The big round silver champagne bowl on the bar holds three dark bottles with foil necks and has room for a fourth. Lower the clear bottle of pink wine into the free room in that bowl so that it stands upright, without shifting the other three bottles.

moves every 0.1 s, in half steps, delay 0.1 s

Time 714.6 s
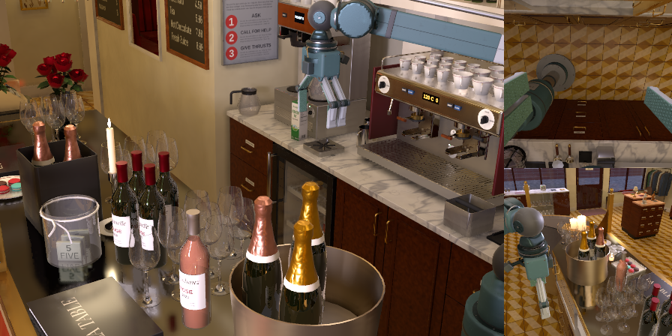C522 R549648722500600500451500587164e700595670

hold
R493498488498498501500
R478498468498494501500
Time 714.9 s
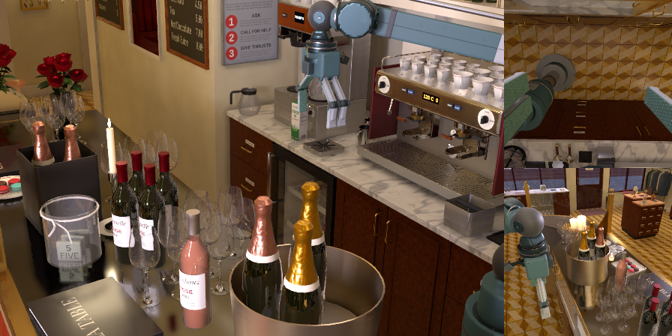C522 R548648721500600499451500587164e700595670

R463496446497488503500
R452494424493484505500
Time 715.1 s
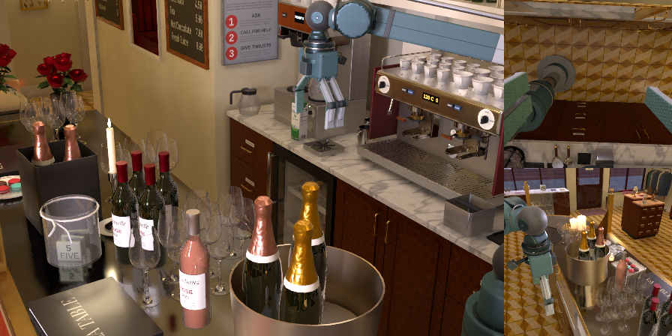C522 R543647713499600498446501584164e699595671

R448492413493482505500
R442492409491482506500
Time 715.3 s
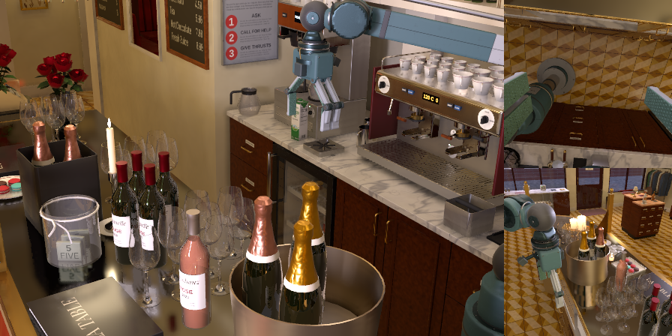C522 R538647706498600497441501581164e696595672

R439492408490482506500
R440494410490480506500
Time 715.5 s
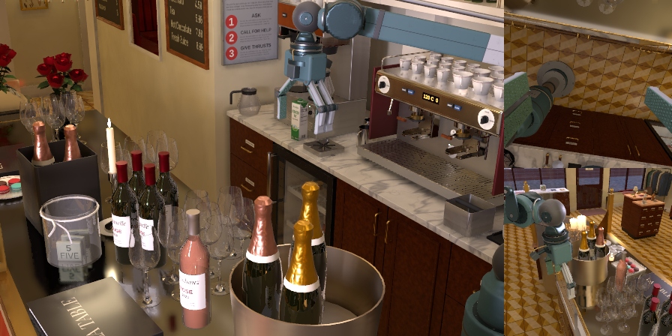C522 R532646696497600495436502577164e691595673

R441494407490480506500
R442494409490482506500
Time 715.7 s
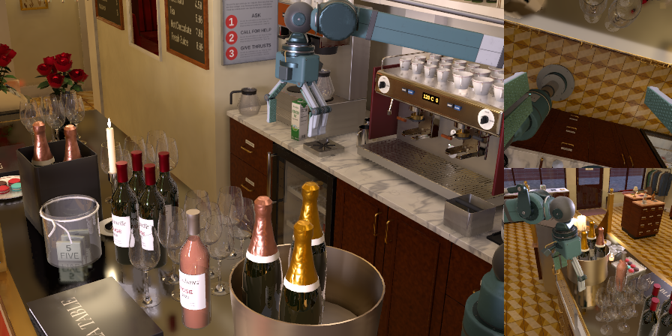C522 R525645686496600492430503571164e687595674

R442494409488482507500
R441492407488480507500
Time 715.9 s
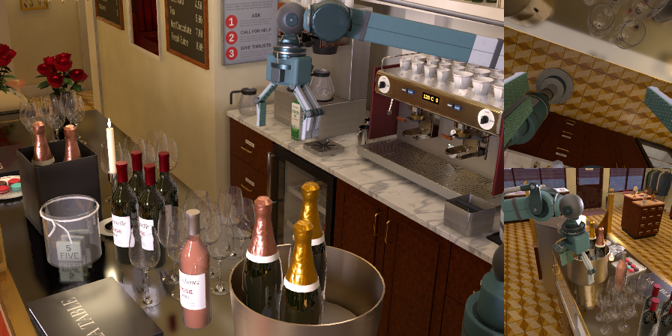C522 R517644673495599488424504565164e681595674

R442492409490480508500
R442492409489482509500
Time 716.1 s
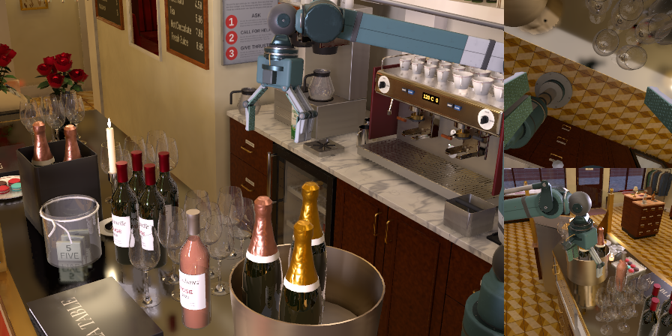C522 R510643663494599485419503559164e676596673

R442492409488482507500
R440494410490480506500
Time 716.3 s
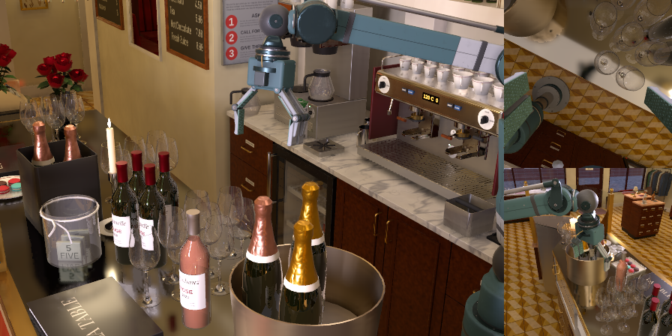C522 R505642656493598483416504554164e669597672

R439494408490480506500
R441492407488482507500
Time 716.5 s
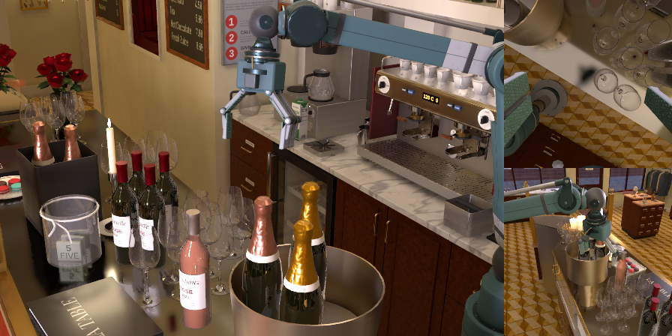C522 R499642646493598480412504547164e662598671

R442492409489482509500
R442494409490482508500
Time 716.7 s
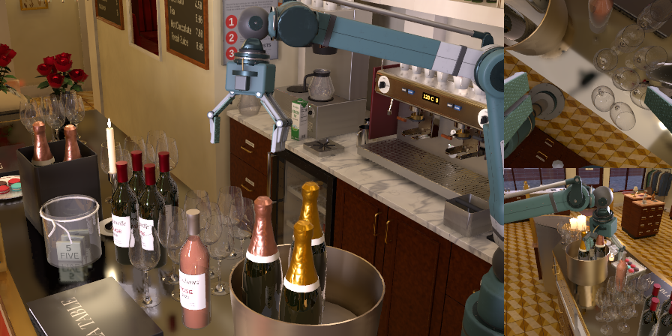C522 R492641635493597476409503541164e655600669

R442494409490482506500
R439494408490482506500
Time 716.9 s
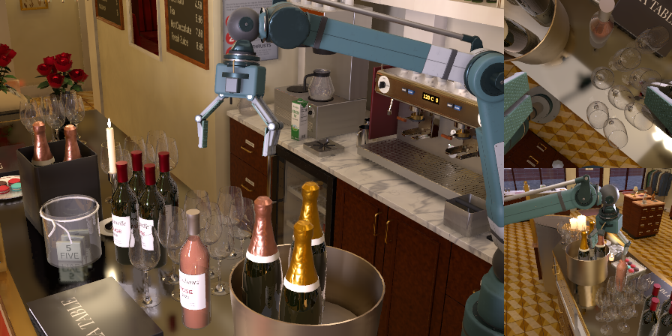C522 R485640626493596474406503535164e647603666

R442492409488482507500
R443494411490482508500
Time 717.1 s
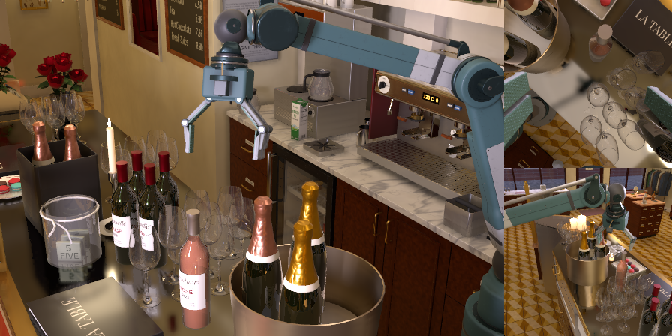C522 R479639615493595471404502528164e638606664

R450494423491488506500
R461496440
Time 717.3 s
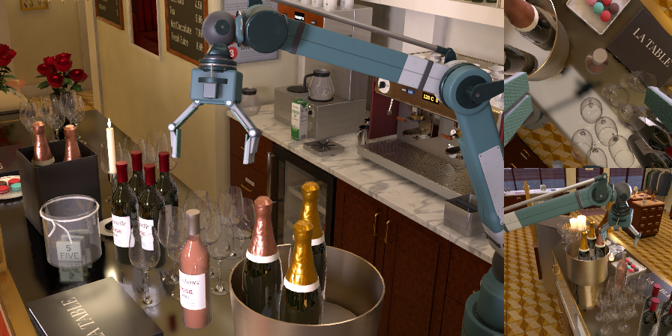C522 R473638606494595469403501522164e630610660

R476498467
R490498487
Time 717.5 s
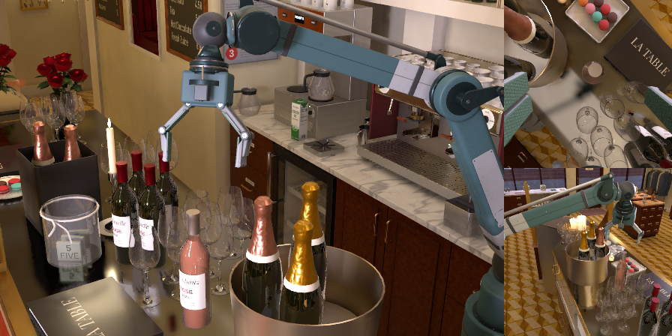C522 R470638602494595468403501522164e626612658

R499498498497500503500
hold
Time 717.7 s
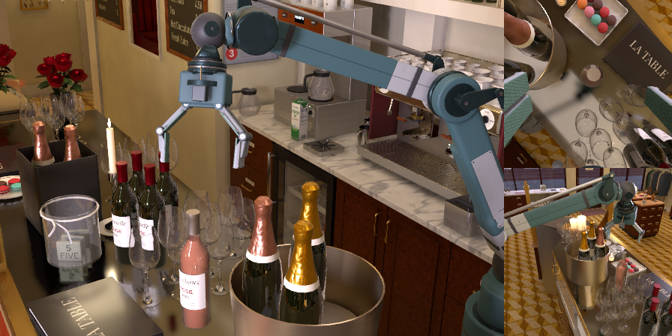C522 R470638602493594467402500522164e626612659

R500502500498500501460
R496514500498500501460
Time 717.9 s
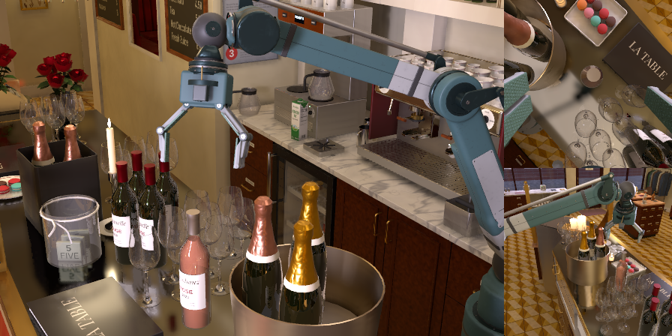C522 R470639602493594467402500522164e627611659

R489532494500500500460
R484554487
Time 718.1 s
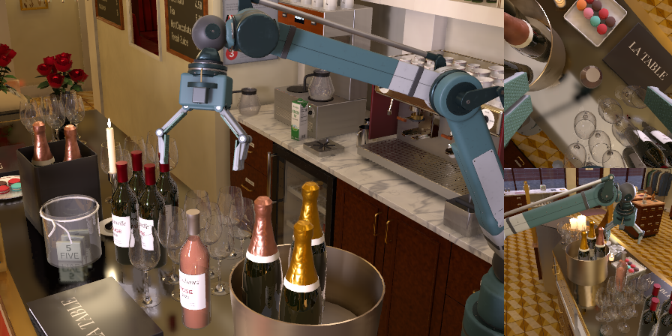C522 R469641601492594466402500522159e627611659

R483574483500500500460
R486582482500500500460
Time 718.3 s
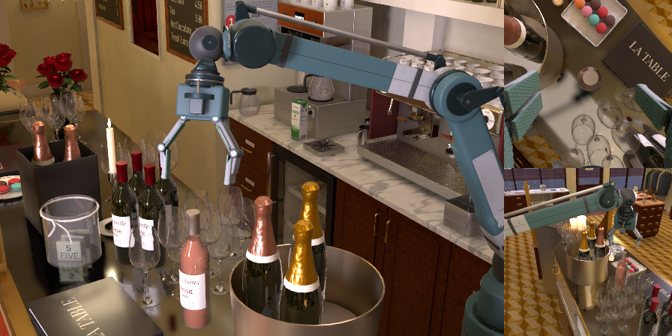C522 R467650600492594466402500522120e627611658

R490584480502500499460
R492578480502500499467
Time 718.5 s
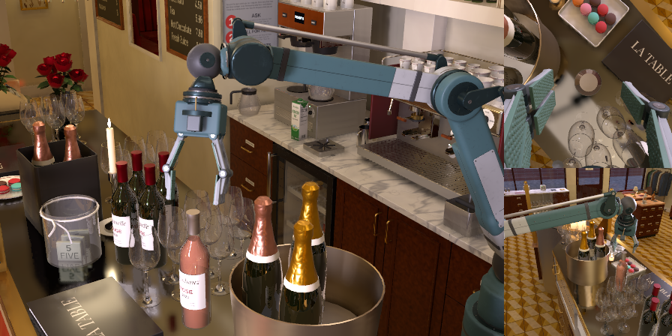C522 R466660597492594466403500522083e628611658

R495564483
R497548488
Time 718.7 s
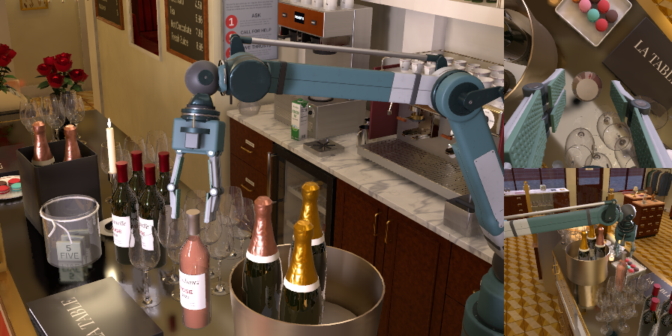C522 R465667595492594466403500522071e628611657

R496538491
R498522494
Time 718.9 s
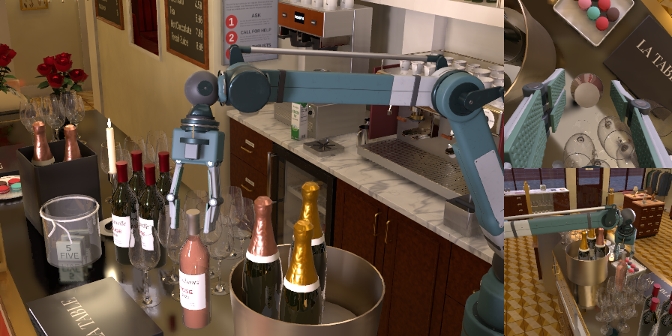C522 R465672594492594466403500522071e628611657

R499508498
hold
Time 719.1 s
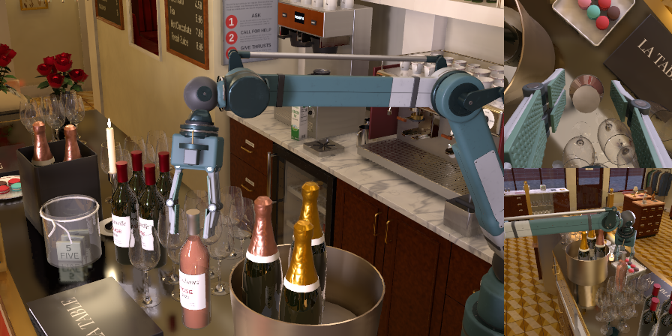C522 R465673594493594467403500522071e627611657

R500500500500500500460
R500500500500500500460
R500500500500500500460
R500500500
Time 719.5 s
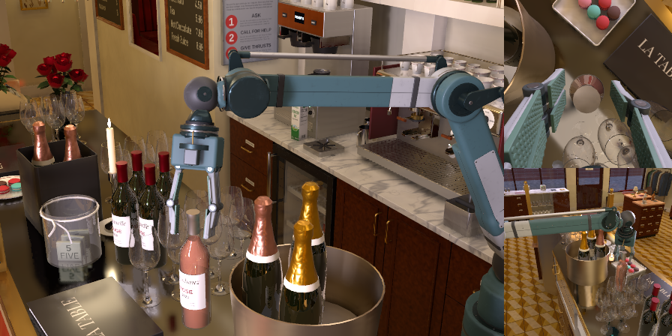C522 R465673594492594467403500522071e627611657

hold
R500498500500500500460
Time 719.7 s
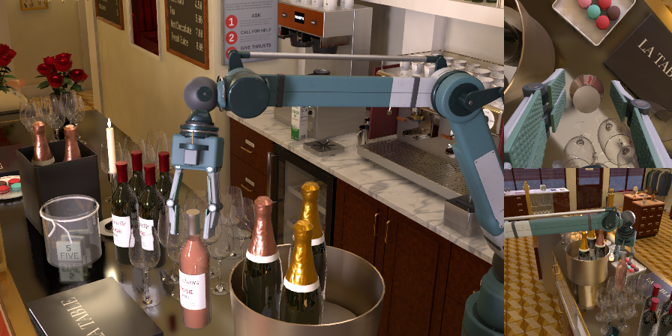C522 R465673594493594467403500522057e627611657

R500500500500500500460
R500500500500500500472
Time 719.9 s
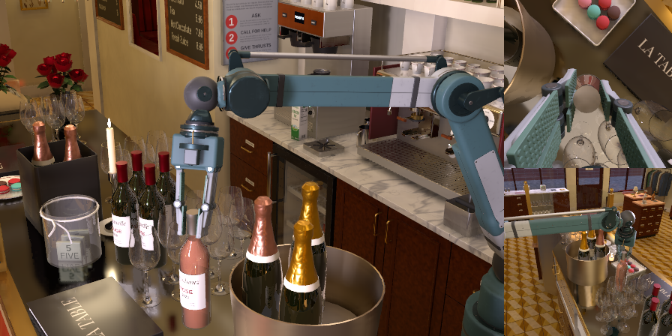C522 R465673594493594467403500522027e627611657

hold
hold
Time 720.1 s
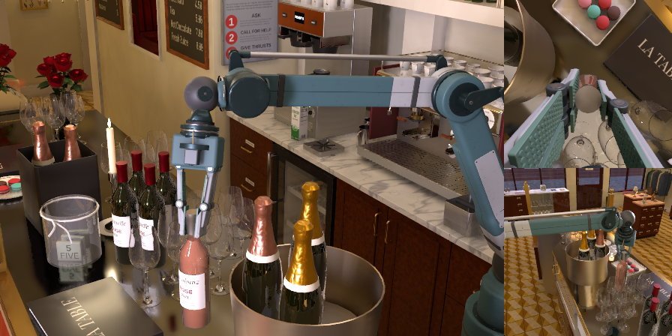C522 R465673594492594467403500522027e628611657

hold
R500490500e500490500
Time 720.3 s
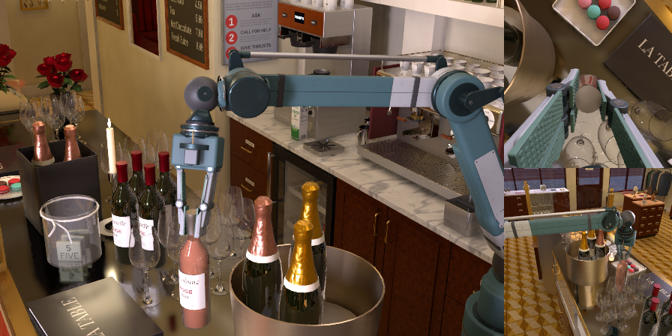C522 R465673594492594467403500522027e628611657

R500474500e500474500
R501452502e500462500
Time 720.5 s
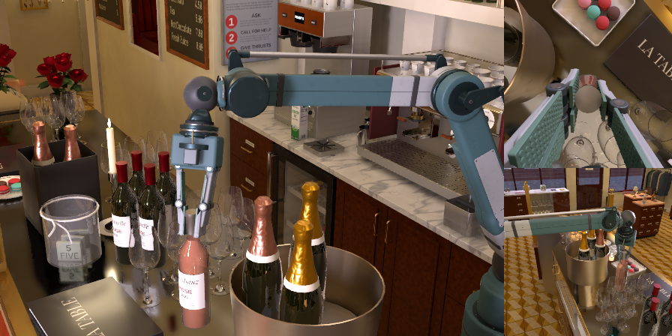C522 R464671594493594466402500522027e627609657

R503440503e500458500
R501436502e503458501
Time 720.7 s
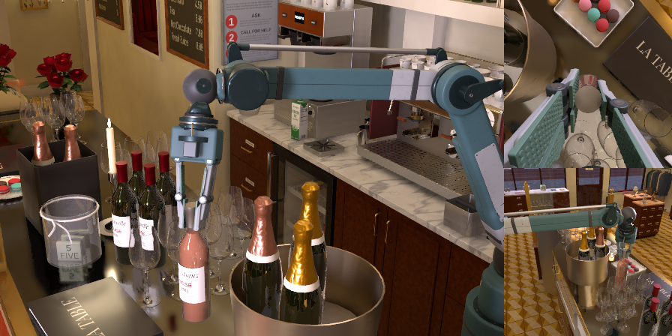C522 R464665594493594467402500522027e627604657

R503442501e501458502
R501448504e503458501
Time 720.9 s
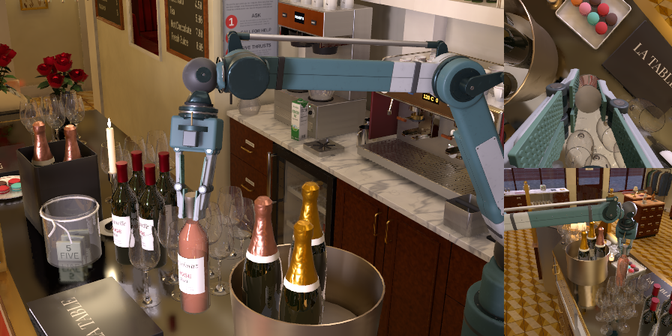C522 R465658594493594467402500522027e627600657

R501454502e503458501
R503464501e503458501
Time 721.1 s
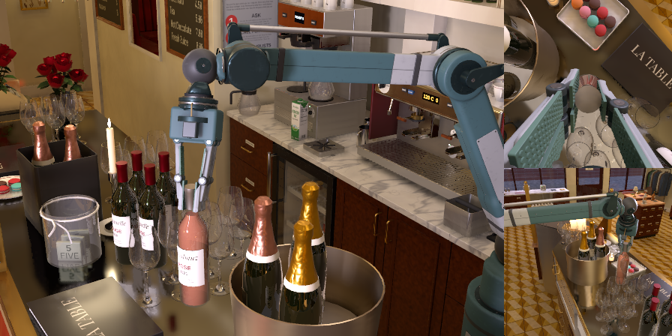C522 R465654594493594466402500522027e627595657

R503478501e502472499
hold
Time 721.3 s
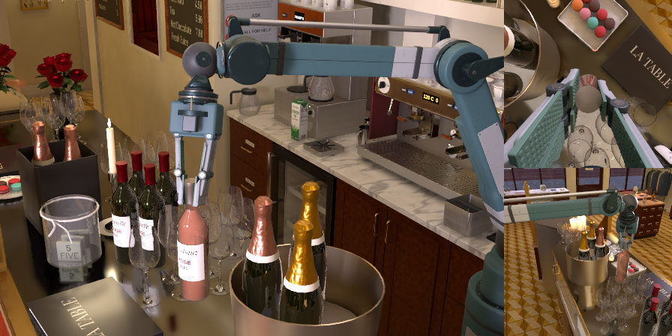C522 R465653594492594466403500522027e628591657

R501492502
hold
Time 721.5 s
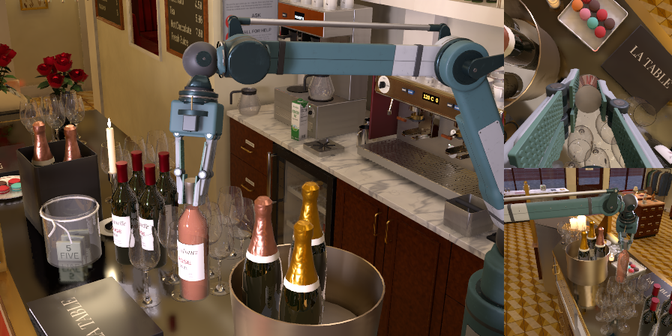C522 R465653594493594467403500522027e627591657

hold
R499472503
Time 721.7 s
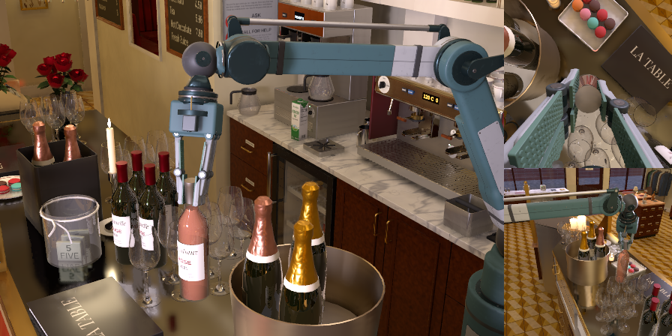C522 R465653594493594467403500522027e627591657

R498450501500498500500
R498428501500494500500
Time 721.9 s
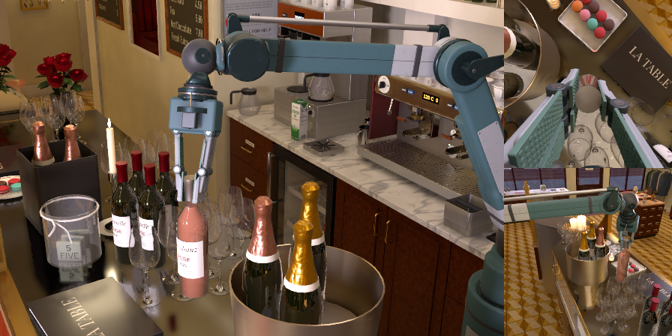C522 R464648594493594467402501521027e626592657

R500410500499494503500
R510396503499494503500
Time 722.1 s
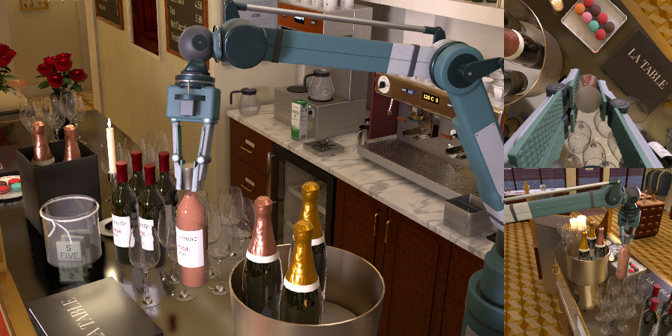C522 R464639594494594468402500519027e623594656

R524392506496494501500
R540400510496492501500
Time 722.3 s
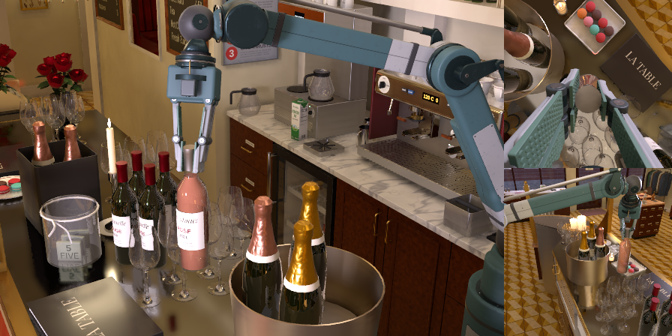C522 R466627594495594467401500516027e622594656

R558410515498492501500
R579420520500494500500
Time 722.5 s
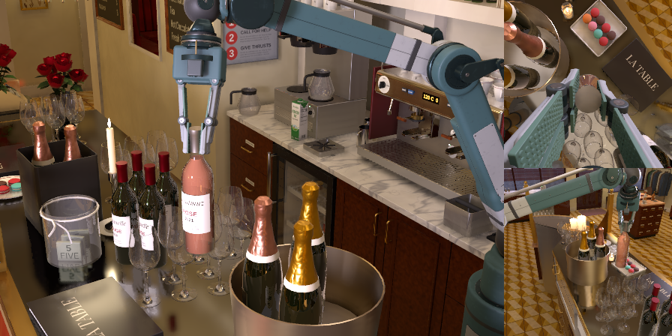C522 R474615596495594467401500513027e626592657

R589436522500492500500
R598450523497492499500
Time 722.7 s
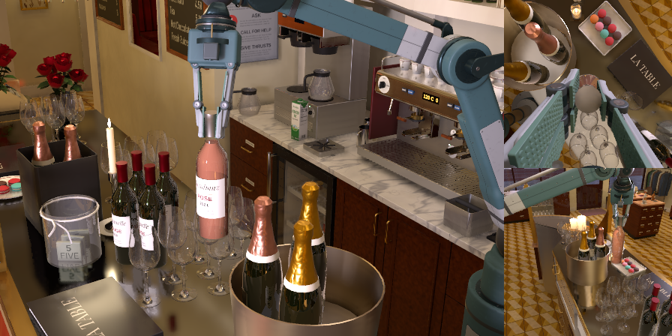C522 R482611598495594466401499511027e634588659

R603460525499492498500
R604468523501492497500
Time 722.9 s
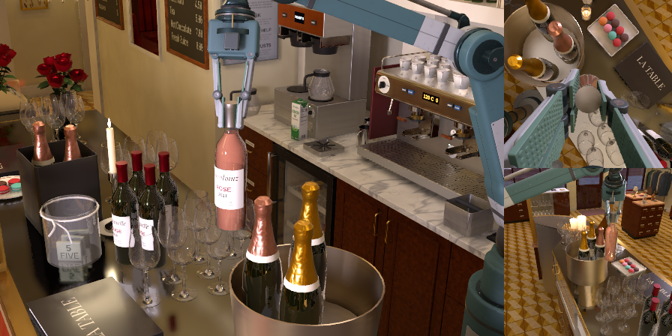C522 R493607600496594465400499508027e646583662

R605474520503492497500
R606478518501492497500
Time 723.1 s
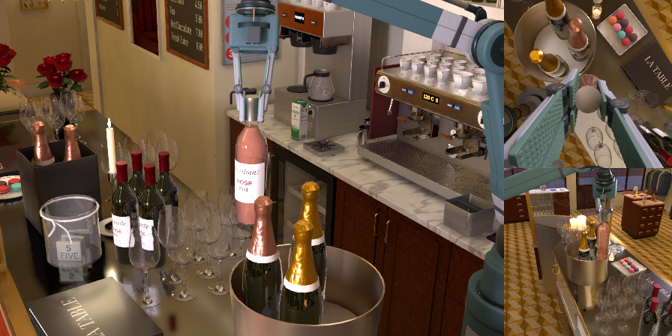C522 R505605602498594466400499505027e657580664

R607480513502492499500
R610482505502490499500
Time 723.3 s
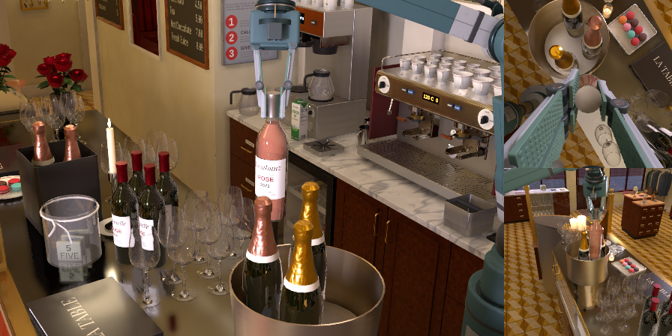C522 R517604604498594465400499502027e668577667

R609484497501490497500
R606488485500492496500
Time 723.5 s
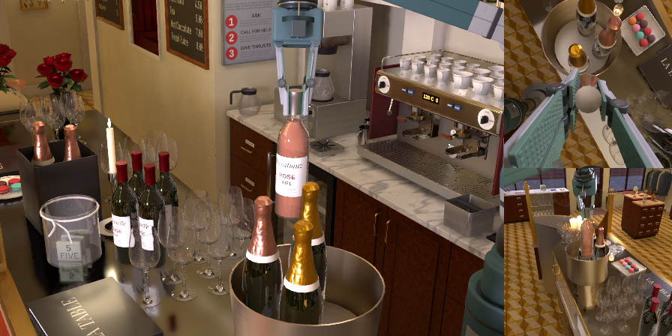C522 R529603603499594466400499499027e679576669

R603490472501492497500
R595496451501492497500
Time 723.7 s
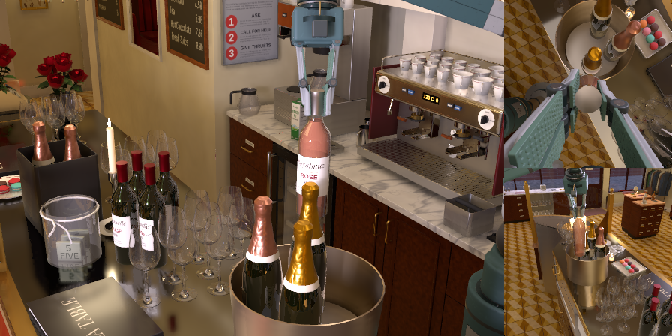C522 R543603599500594467400499496027e688575671

R583500434499492498500
R562504419497490497500
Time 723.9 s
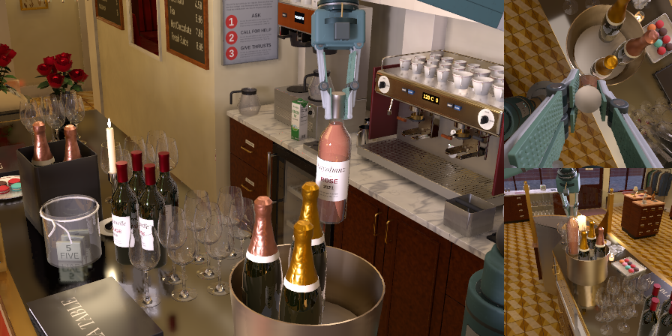C522 R550604593501594467400499494027e694575673

R544508407497490497500
R519512397499492498500
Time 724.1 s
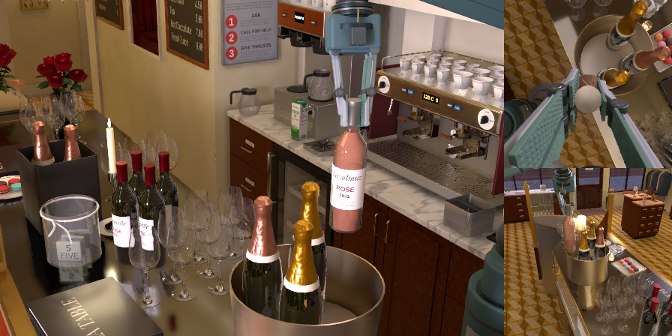C522 R556606580503594467401500490027e694575673

R497516396499494498500
R475522400
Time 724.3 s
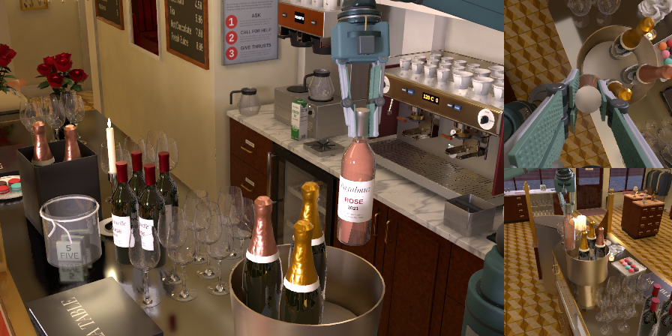C522 R555609568504595468401500488027e689575671

R461532408
R456548423
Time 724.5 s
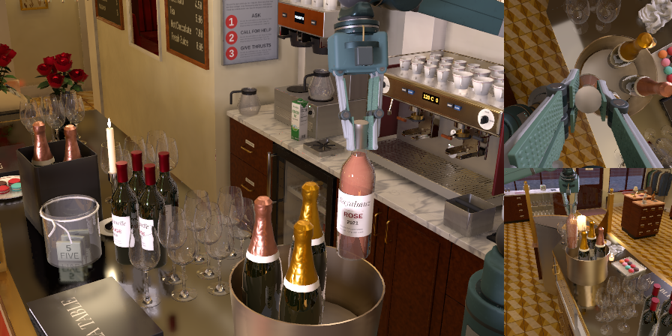C522 R551612561505594467401501487027e683575667

R461564440
R472576464498500501500
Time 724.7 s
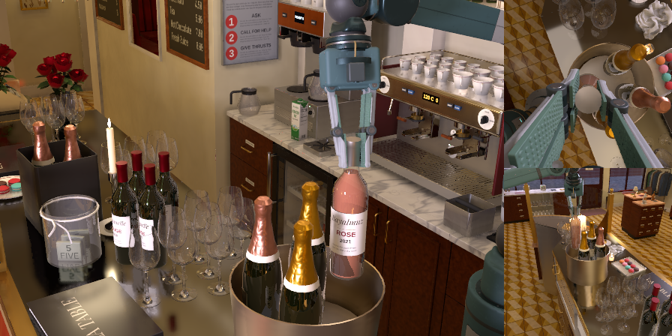C522 R547620554505594466401501487027e679576664

R484584481
R493580494
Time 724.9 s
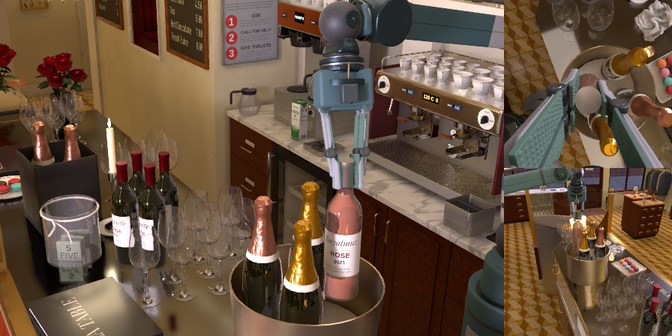C522 R545630552505594465401500487027e678576663

R496574500
R499566503
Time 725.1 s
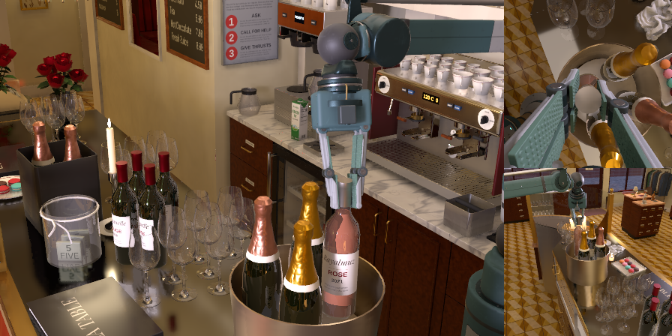C522 R545639551504594465401500487027e679576664

R498558501
R501542502
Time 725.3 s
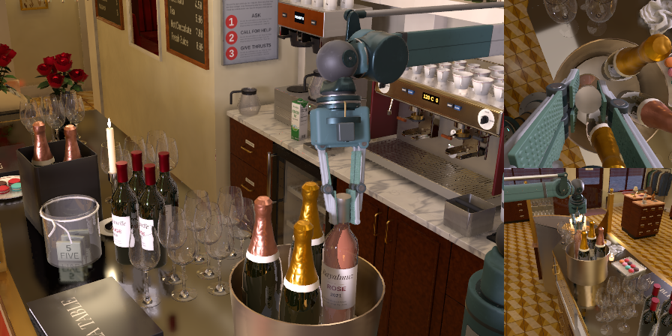C522 R545647551504594465401500487027e679576663

R501526502
R501516502
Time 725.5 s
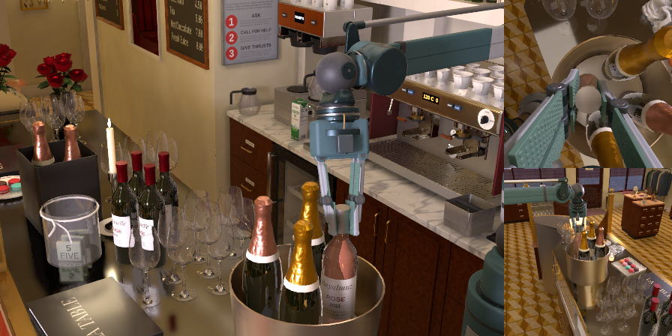C522 R545651551504594466401500487027e679576663

R498510501
R501502502
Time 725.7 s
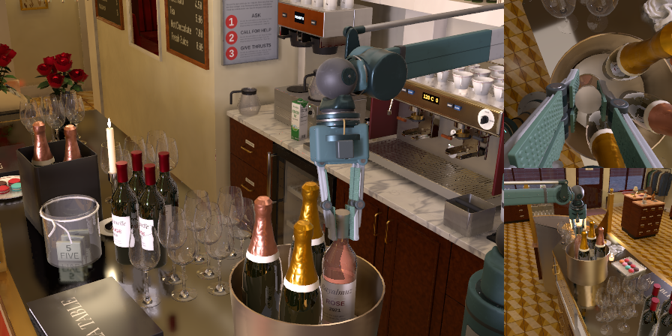C522 R545653551504594466401500487027e678576663

hold
R501498502
